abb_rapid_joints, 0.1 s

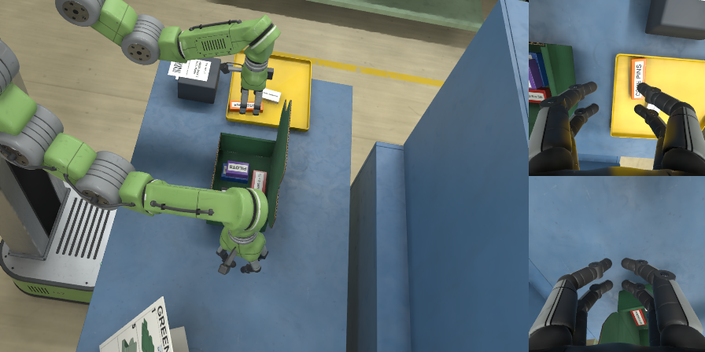R joints 12 21 32 61 126 142 -48, 602 -305 951, 8 0 -100, -94 33 -8, 12, tips 19 -14 146, 18 14 146, -18 15 146, -18 -14 146. L joints -2 16 27 73 113 156 30, 560 178 924, 0 -1 -100, -9 100 -1, 56, tips 19 36 146, 18 -36 147, -18 -36 146, -18 36 147. Torso joints 750. Base. Camera 553 -748 2064, 6 52 -85, 98 11 13
T_ROB_R: MoveAbsJ [12.2,21.0,32.3,61.5,125.8,141.9,-48.1], vmax, fine, tool0;
T_ROB_R: g_MoveTo 12.3;
T_ROB_R: Set_thumb [18.7,-14.1,146.3];
T_ROB_R: Set_index [18.4,14.3,146.4];
T_ROB_R: Set_middle [-18.4,14.5,146.2];
T_ROB_R: Set_ring [-18.4,-14.2,146.3];
T_ROB_L: MoveAbsJ [-2.1,15.9,26.9,73.2,113.4,156.0,30.2], vmax, fine, tool0;
T_ROB_L: g_MoveTo 56.1;
T_ROB_L: Set_thumb [18.8,35.9,146.3];
T_ROB_L: Set_index [18.4,-36.2,146.6];
T_ROB_L: Set_middle [-18.4,-35.6,146.1];
T_ROB_L: Set_ring [-18.4,35.9,146.5];
Set_torso [750.2];
Set_base [0.0,0.0,0.0];

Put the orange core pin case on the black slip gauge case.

T_ROB_R: g_MoveTo 12.7;
T_ROB_R: Set_thumb [18.7,-14.2,146.3];
T_ROB_R: Set_index [18.4,14.7,146.2];
T_ROB_R: Set_middle [-18.4,14.9,146.3];
T_ROB_R: Set_ring [-18.4,-14.8,146.4];
T_ROB_L: MoveAbsJ [2.3,15.4,24.8,74.5,115.9,152.5,29.6], vmax, fine, tool0;
T_ROB_L: g_MoveTo 56.0;
T_ROB_L: Set_thumb [18.8,36.0,146.3];
T_ROB_L: Set_index [18.4,-36.5,146.6];
T_ROB_L: Set_middle [-18.4,-35.9,146.1];
T_ROB_L: Set_ring [-18.4,36.1,146.6];
Set_base [-0.1,0.0,0.0];
